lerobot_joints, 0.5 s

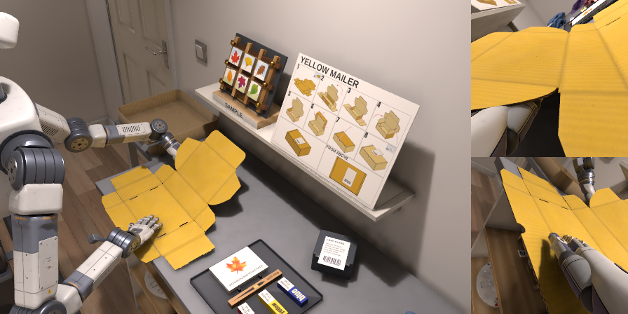R joints -25 25 -24 116 24 -36 -20, 318 -94 786, 15 12 -98, 71 67 20, 33, tips 56 104 74, 27 146 94, 5 158 95, -17 149 93, -40 123 85. L joints 39 10 -18 40 77 -65 -89, 637 109 815, 10 -30 -95, -29 90 -32, 30, tips 56 -104 74, 27 -144 97, 4 -154 102, -18 -145 98, -40 -123 85. Torso joints 807. Base. Camera -53 -1118 1899, 49 65 -58, 79 -61 -1
{"right_j1.pos": -25.2, "right_j2.pos": 24.6, "right_j3.pos": -23.9, "right_j4.pos": 116.0, "right_j5.pos": 24.3, "right_j6.pos": -35.7, "right_j7.pos": -20.3, "right_grip.pos": 35, "right_thumb_x.pos": 55.8, "right_thumb_y.pos": 103.9, "right_thumb_z.pos": 74.4, "right_index_x.pos": 26.8, "right_index_y.pos": 146.0, "right_index_z.pos": 93.7, "right_middle_x.pos": 5.3, "right_middle_y.pos": 158.4, "right_middle_z.pos": 95.1, "right_ring_x.pos": -17.4, "right_ring_y.pos": 148.6, "right_ring_z.pos": 92.8, "right_little_x.pos": -39.6, "right_little_y.pos": 122.5, "right_little_z.pos": 84.9, "left_j1.pos": 39.0, "left_j2.pos": 10.1, "left_j3.pos": -18.0, "left_j4.pos": 40.0, "left_j5.pos": 77.1, "left_j6.pos": -65.1, "left_j7.pos": -89.2, "left_grip.pos": 31, "left_thumb_x.pos": 56.3, "left_thumb_y.pos": -103.6, "left_thumb_z.pos": 74.4, "left_index_x.pos": 26.9, "left_index_y.pos": -143.5, "left_index_z.pos": 96.5, "left_middle_x.pos": 4.5, "left_middle_y.pos": -153.6, "left_middle_z.pos": 101.8, "left_ring_x.pos": -17.7, "left_ring_y.pos": -144.5, "left_ring_z.pos": 97.6, "left_little_x.pos": -39.8, "left_little_y.pos": -122.6, "left_little_z.pos": 85.3, "t1.pos": 806.7, "forward.pos": 0.0, "left.pos": 0.0, "turn_left.pos": 0.0}

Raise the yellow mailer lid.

{"right_j1.pos": -24.4, "right_j2.pos": 23.6, "right_j3.pos": -23.8, "right_j4.pos": 115.4, "right_j5.pos": 23.1, "right_j6.pos": -39.7, "right_j7.pos": -19.4, "right_grip.pos": 17, "right_thumb_x.pos": 55.5, "right_thumb_y.pos": 103.9, "right_thumb_z.pos": 74.5, "right_index_x.pos": 26.6, "right_index_y.pos": 141.0, "right_index_z.pos": 99.1, "right_middle_x.pos": 2.0, "right_middle_y.pos": 146.8, "right_middle_z.pos": 109.0, "right_ring_x.pos": -18.7, "right_ring_y.pos": 140.3, "right_ring_z.pos": 101.8, "right_little_x.pos": -39.8, "right_little_y.pos": 122.8, "right_little_z.pos": 85.6, "left_j1.pos": 48.1, "left_j2.pos": 9.7, "left_j3.pos": -22.1, "left_j4.pos": 34.0, "left_j5.pos": 73.9, "left_j6.pos": -74.1, "left_j7.pos": -81.4, "left_grip.pos": 31, "left_thumb_x.pos": 56.0, "left_thumb_y.pos": -103.7, "left_thumb_z.pos": 74.4, "left_index_x.pos": 27.0, "left_index_y.pos": -143.4, "left_index_z.pos": 96.3, "left_middle_x.pos": 4.6, "left_middle_y.pos": -153.6, "left_middle_z.pos": 101.9, "left_ring_x.pos": -17.3, "left_ring_y.pos": -144.6, "left_ring_z.pos": 97.9, "left_little_x.pos": -39.8, "left_little_y.pos": -122.5, "left_little_z.pos": 85.4, "t1.pos": 806.3, "forward.pos": 0.0, "left.pos": 0.0, "turn_left.pos": 0.0}
